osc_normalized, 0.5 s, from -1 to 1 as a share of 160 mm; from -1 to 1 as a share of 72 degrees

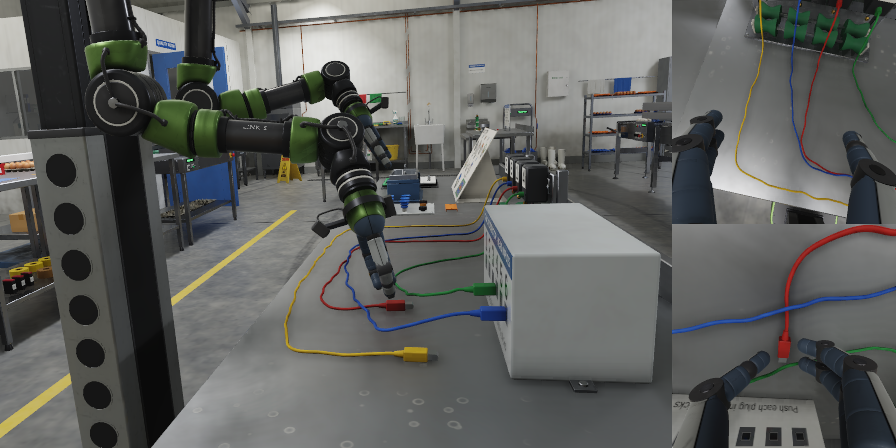R 490 -221 896, 23 7 -97, -23 97 1, 30, tips 0 -24 146, 12 23 146, -12 23 147. L 458 279 1047, 50 8 -87, 12 -99 -2, 126, tips 0 75 145, 12 -74 147, -12 -74 147. Base. Camera 555 -1018 1160, -17 96 -20, 99 16 -6

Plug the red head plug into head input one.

[0.033, 0.011, -0.144, -0.015, 0.094, 0.012, 0.52, 0.000, 0.000, 0.000, 0.000, 0.000, 0.000, 0.000, 0.000, 0.000, 0.001, 0.001, -0.001, 0.000, 0.000, 0.000, -1.00, 0.000, 0.000, 0.000, 0.000, 0.000, 0.000, 0.000, 0.000, 0.000, 0.000, 0.000, 0.000]
